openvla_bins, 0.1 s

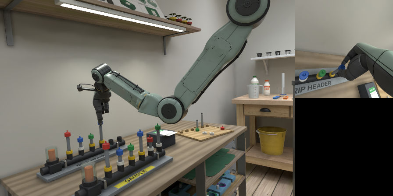R -233 110 1051, 5 99 13, -26 -11 96, 9, tips 20 36 148, 22 74 150, 8 54 76, -13 52 68. Base. Camera 378, -6 -99 -10

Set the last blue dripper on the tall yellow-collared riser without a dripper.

128 129 128 128 128 128 0 128 128 128 128 128 128 128 128 128 128 128 128 128 128 128
